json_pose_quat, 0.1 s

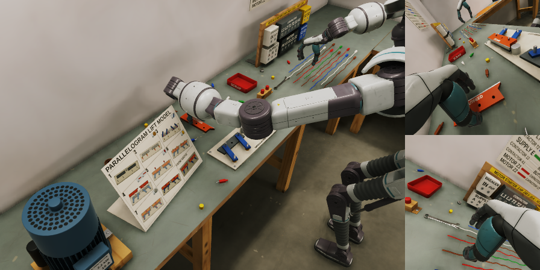R 582 -331 154, 0 1 -100, 97 -22 0, 64, tips 21 16 153, 34 100 155, 9 100 154. L 828 372 48, 0 0 -100, 3 100 0, 67, tips 22 -14 153, 34 -101 155, 9 -102 155. Base. Camera -4 1363 1085, 47 -58 -67, -78 -63 0
{"right": {"position": [0.582, -0.331, 0.154], "rotation": [0.002, -0.782, -0.623, -0.003], "gripper": 0.064, "thumb": [0.021, 0.016, 0.153], "index": [0.034, 0.100, 0.155], "middle": [0.009, 0.100, 0.154]}, "left": {"position": [0.828, 0.372, 0.048], "rotation": [0.000, 0.014, 1.000, 0.000], "gripper": 0.067, "thumb": [0.022, -0.014, 0.153], "index": [0.034, -0.101, 0.155], "middle": [0.009, -0.102, 0.155]}, "base": [0.000, 0.000, 0.000]}

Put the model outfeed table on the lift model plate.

{"right": {"rotation": [0.001, -0.782, -0.623, -0.002]}, "left": {"position": [0.828, 0.372, 0.041]}}
